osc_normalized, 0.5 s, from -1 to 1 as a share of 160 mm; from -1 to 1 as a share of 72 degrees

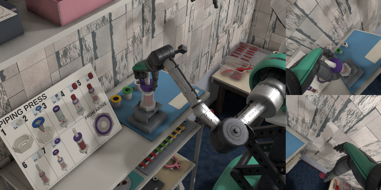R 514 -97 324, 0 0 -100, 100 0 0, 96, tips 15 -12 123, 21 106 124, 4 106 125, -13 107 122, -28 104 102. L 468 403 205, 0 -1 -100, -94 34 0, 53, tips 15 -13 124, 24 -80 125, 6 -81 125, -10 -41 57, -22 -41 51. Camera -135 1256 1051, 45 -61 -66, -81 -59 -1

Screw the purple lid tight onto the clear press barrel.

[0.000, 0.001, 0.000, 0.000, 0.000, 0.000, -1.00, 0.000, 0.000, 0.000, 0.000, 0.000, 0.000, 0.000, 0.000, 0.000, 0.000, 0.000, 0.000, 0.000, 0.000, 0.000, -0.003, -0.010, -0.002, 0.004, -0.006, -0.500, 0.21, 0.000, 0.000, 0.000, 0.000, 0.000, 0.000, 0.000, 0.000, 0.000, 0.000, 0.000, 0.000, 0.000, 0.000, 0.000]
